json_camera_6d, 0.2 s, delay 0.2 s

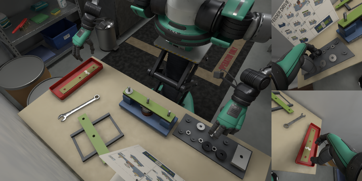R -254 -182 878, 4 60 80, -75 54 -37, 54, tips 14 12 125, 23 81 125, 7 82 125, -10 40 66, -22 39 59. L 310 141 657, 3 59 81, 59 -66 46, 46, tips 15 -16 124, 24 -77 125, 6 -77 125, -10 -40 66, -21 -39 59. Base. Camera 1542, -3 -60 -80
{"right": {"position": [-0.254, -0.182, 0.878], "rotation": [0.658, 0.583, -0.476, -0.751, 0.544, -0.373], "gripper": 0.054, "thumb": [0.014, 0.012, 0.125], "index": [0.023, 0.081, 0.125], "middle": [0.007, 0.082, 0.125], "ring": [-0.010, 0.040, 0.066], "little": [-0.022, 0.039, 0.059]}, "left": {"position": [0.310, 0.141, 0.657], "rotation": [-0.808, -0.461, 0.367, 0.589, -0.662, 0.464], "gripper": 0.046, "thumb": [0.015, -0.016, 0.124], "index": [0.024, -0.077, 0.125], "middle": [0.006, -0.077, 0.125], "ring": [-0.010, -0.040, 0.066], "little": [-0.021, -0.039, 0.059]}, "base": [0.000, 0.000, 0.000]}

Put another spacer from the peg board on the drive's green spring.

{"right": {"position": [-0.255, -0.181, 0.878], "rotation": [0.658, 0.584, -0.475, -0.751, 0.545, -0.372], "gripper": 0.055, "thumb": [0.015, 0.012, 0.125], "index": [0.023, 0.081, 0.125], "middle": [0.007, 0.082, 0.125], "ring": [-0.010, 0.040, 0.066], "little": [-0.021, 0.039, 0.059]}, "left": {"position": [0.321, 0.159, 0.678], "rotation": [-0.809, -0.458, 0.369, 0.588, -0.663, 0.463], "gripper": 0.046, "thumb": [0.015, -0.016, 0.124], "index": [0.024, -0.077, 0.125], "middle": [0.006, -0.077, 0.125], "ring": [-0.010, -0.040, 0.065], "little": [-0.022, -0.039, 0.059]}, "base": [0.000, 0.000, 0.000]}
